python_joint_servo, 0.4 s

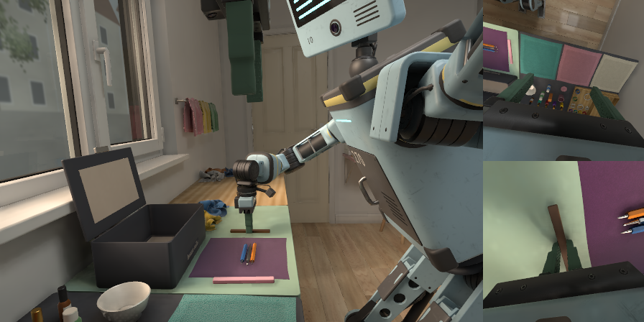R joints 77 38 -69 109 60 -95 65, 446 -171 15, 0 0 -100, 3 100 0, 14. L joints 34 120 12 102 124 -102 17, 361 474 424, 0 0 -100, 0 100 0, 110. Torso joints 408. Base. Camera 332 792 389, 13 -98 -14, -99 -13 -5
right.servo_j([1.351, 0.661, -1.198, 1.895, 1.052, -1.662, 1.140])
right.gripper.move(0.014)
left.servo_j([0.595, 2.092, 0.216, 1.784, 2.165, -1.774, 0.298])
left.gripper.move(0.110)
torso.move(0.408)
base.move(0.000, 0.000, 0.000)

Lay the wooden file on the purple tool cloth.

right.servo_j([1.419, 0.643, -1.187, 1.946, 1.115, -1.731, 1.031])
right.gripper.move(0.000)
